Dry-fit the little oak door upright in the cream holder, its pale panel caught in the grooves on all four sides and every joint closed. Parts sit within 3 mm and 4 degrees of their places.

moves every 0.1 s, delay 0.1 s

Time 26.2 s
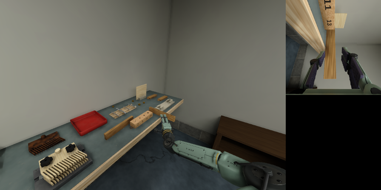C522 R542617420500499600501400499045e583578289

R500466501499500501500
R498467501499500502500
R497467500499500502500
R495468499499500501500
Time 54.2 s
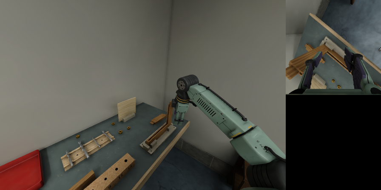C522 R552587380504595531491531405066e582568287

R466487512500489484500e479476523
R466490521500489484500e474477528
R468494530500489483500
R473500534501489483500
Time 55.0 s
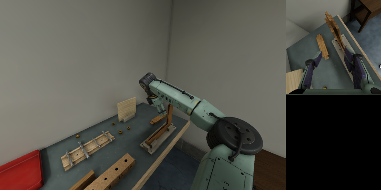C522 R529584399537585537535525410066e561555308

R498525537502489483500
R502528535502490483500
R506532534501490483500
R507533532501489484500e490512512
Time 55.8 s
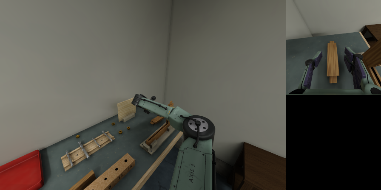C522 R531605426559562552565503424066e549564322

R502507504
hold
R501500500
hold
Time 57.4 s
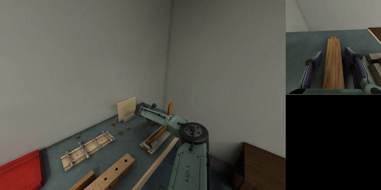C522 R534621431560558555568500426066e549573324

R500500500499500500460
R500500500499500500460e498496500
R500500500500500500460
R500500500500500500460
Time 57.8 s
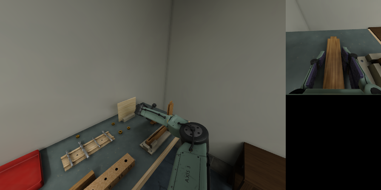C522 R534621431560559554568500426045e549572324

R500500500500500500490
R500500500500500500490
R500500500500500500490
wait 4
R500484499501501501500
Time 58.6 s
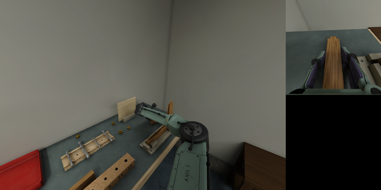C522 R534621431560559554568500426044e549571324

R500467497501502503500
R498454492501505507500
R495452485502508511500
R492457480502510514500e503477491
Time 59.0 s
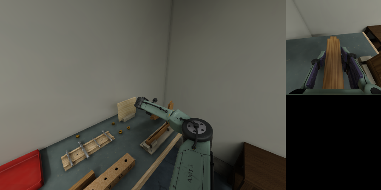C522 R534607429558562553564506423044e549567322

R490463476502511515500
R488470475501511516500
R487477475501511516500
R488480475501511517500
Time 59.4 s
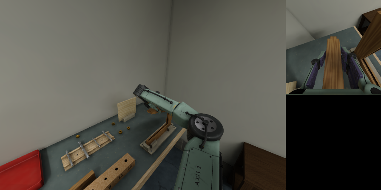C522 R529593419550573546549520415044e551559319

R488483475500510517500
R488485475500510517500
R488488476500511516500
R489490476500511516500e509499493
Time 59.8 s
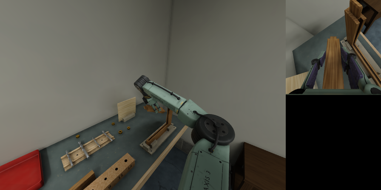C522 R525586410539582541532530410044e555558315

R490491476500510517500e511500492
R490492476500510517500e512503491
R490494476499510517500
R491495477499510517500
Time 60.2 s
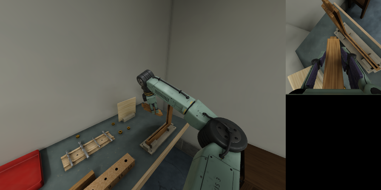C522 R520581398523590537508536407044e560558312

R492495477499511517500e515502487
R493497477499511517500e516497483
R493497477499511517500e517501482
R494499477499510518500e518510484
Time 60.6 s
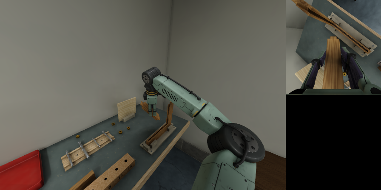C522 R517580389507594534486535407044e565559307

R495500478499510518500
R496501478499510517500
R497501477499511517500
R498502478499510517500
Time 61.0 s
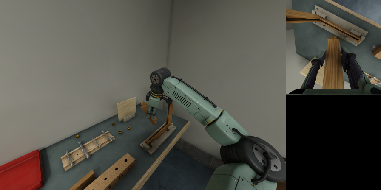C522 R515579379488593534465528411044e573565300

R499503478499510517500
R499504479499510516500e517522480
R500504478498510517500e517523477
R501505478498510517500
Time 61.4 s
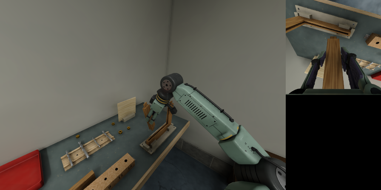C522 R514581370472589536446517417044e580574292

R503506479499510516500
R503507482499509514500
R502508486499507512500
R501510492
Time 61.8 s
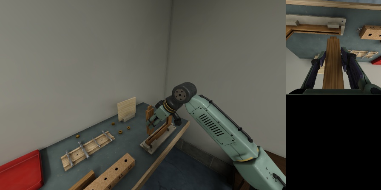C522 R515583362459582540433503425044e586585283

R501511497
R500508499500500500500
hold
hold
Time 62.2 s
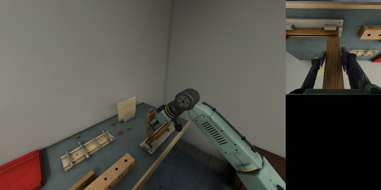C522 R515587361456581540432500427044e588591279

hold
R500504500
R500510500
R500513500
R500512500e501507496
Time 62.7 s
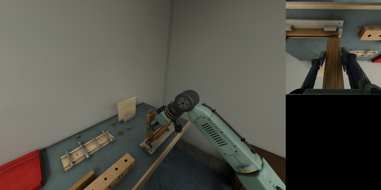C522 R515589361456581540432500427044e588593279

R500511500e501505496
R500509500e501503496
Re500502499
R500501500
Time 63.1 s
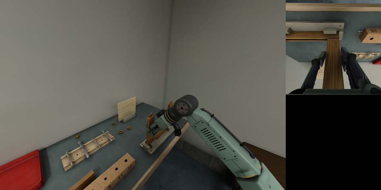C522 R515593361456580540432500427044e588595277

hold
hold
R500501500499500500518
R500500500
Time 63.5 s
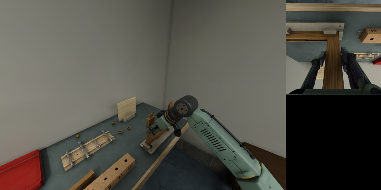C522 R516594361456580540432500427044e588595277

hold
hold
hold
hold
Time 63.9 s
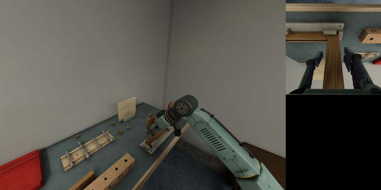C522 R515593361456581540432499427063e588595278

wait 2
R508495492
R516491485500499499500
R519490484501496496500
R516493489501492492500
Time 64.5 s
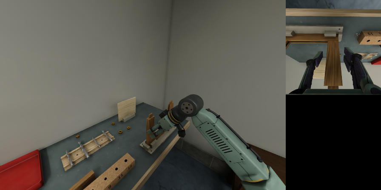C522 R520591357457581540432500426063e589595275

R513495497500489488500
R511497503500488486471
R511497509501487485500
R511497513501487485500e495478514
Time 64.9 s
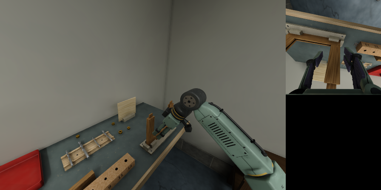C522 R525589356465587534446511417061e589590275

R511496516501487485500e495477513
R510496519502488486500e493476514
R509496523502489486500e492472513
R507495526502489486500e491468512
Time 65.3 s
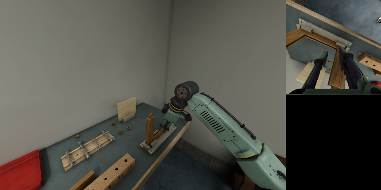C522 R529588363478593531466522409034e587581281

R503495528502489486500e488471516
R500496531503489486500e485476521
R494496533503489485500
R489495535503488485500
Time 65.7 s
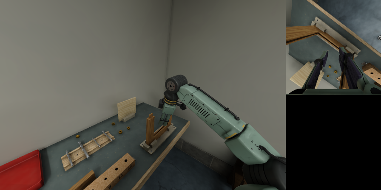C522 R531586374490595530483528406034e582570288

R482495538503488484500
R478496539504489484500
R472496538504488483500
R468495538504488483500e462480531
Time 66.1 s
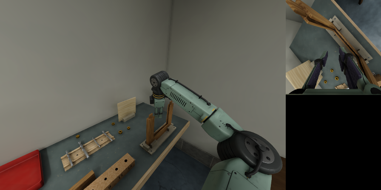C522 R523584391507594534509533406034e571562302

R465495537504489483500e459486532
R464495536504489483500
R461495535504489483500
R460494534505489483500
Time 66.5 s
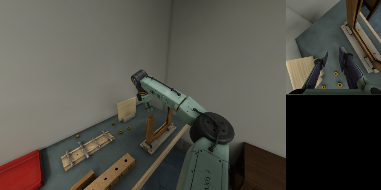C522 R509582406524589540532532411034e554556315

R459493534505489482500
R460493534504490482500
R461492532504490482500
R462492531504490482500e446496514
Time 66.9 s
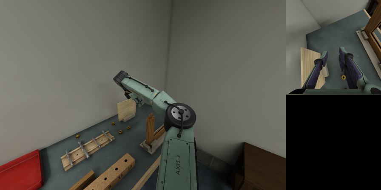C522 R493579420538579548552525418034e532553326

R462491531504491482500e443498511
R463490531503491482500
R468491528503492484500
R474493524503493486500
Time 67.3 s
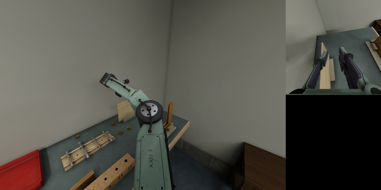C522 R478575432550566556567512427034e508553331

R481495518502495490500
R487497511502497493500
R494499506
R498501502501499499500
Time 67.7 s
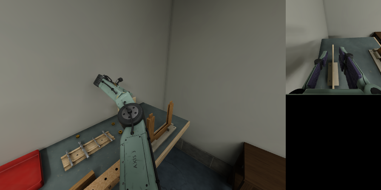C522 R471573439555557561572504431034e492556331

hold
R500500500
hold
R500502501
R502509502
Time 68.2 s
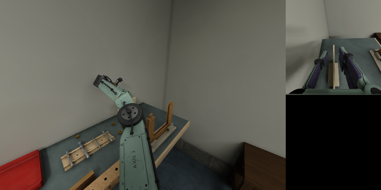C522 R471573439555557561573504431034e492556331

R503518504499500499500
R504523505
R504522505499499499500
R504517503499499499500
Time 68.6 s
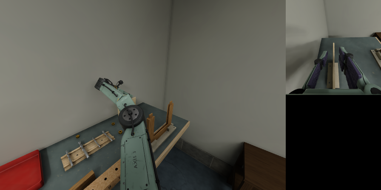C522 R472579440555557561573503431034e493559332

R503512502
R501506501
hold
hold
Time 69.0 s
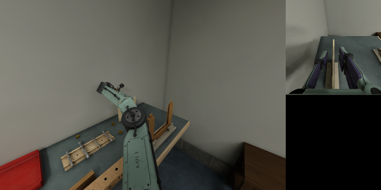C522 R473584441555557561573502432034e495561333

R500500500499500500467
hold
hold
hold
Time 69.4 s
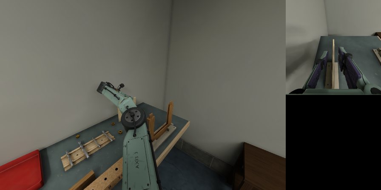C522 R474584441555558560573501432027e494561333

hold
hold
hold
hold
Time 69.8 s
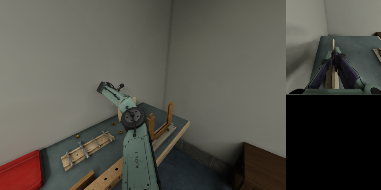C522 R473584441555558560573501432006e494561333

hold
hold
R500489500
R501476499
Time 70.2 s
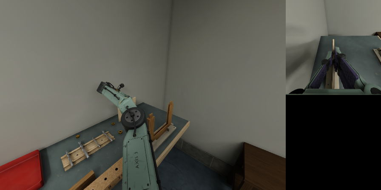C522 R473584442555558560573502432005e494561333

R507463493e502480493
R515458486e516473492
R526459479e536473492
R532464474e547481493
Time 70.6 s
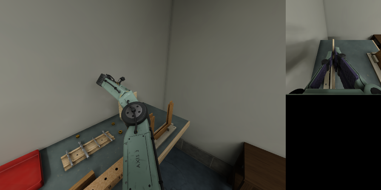C522 R477569438555557561573501432005e496554331

R535467471500501500500e551487491
R536469470e547488489
R536470470e543486485
R538470469e542491485
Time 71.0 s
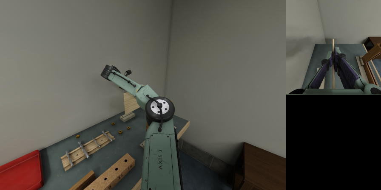C522 R491556426555557561573501432005e516548327

R538470468e540493484
R537471468e537490481
R536470469500501501500e533486477
R536469468
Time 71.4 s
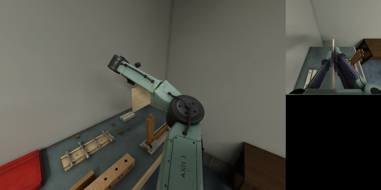C522 R507544413555557561573502432005e533543320

R536470468
R536470468499501500500
R535471469
R535472468499501499500
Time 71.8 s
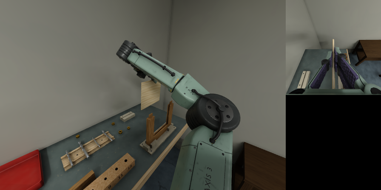C522 R521531400555558560573502432005e546538310

R533480471498501498500
R527491476498501498500e519495478
R516502486
R507508494499500499500
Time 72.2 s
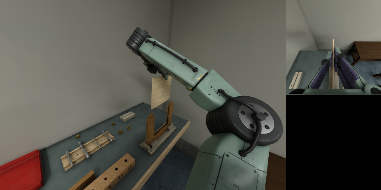C522 R533525389557557559573499431005e555535300

R501508499
hold
hold
hold
R500503500500500501500
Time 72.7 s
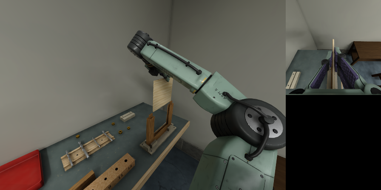C522 R534527388557558559573498431005e557536298

R500506500500501502500
R501510500
R500512500
R500513500
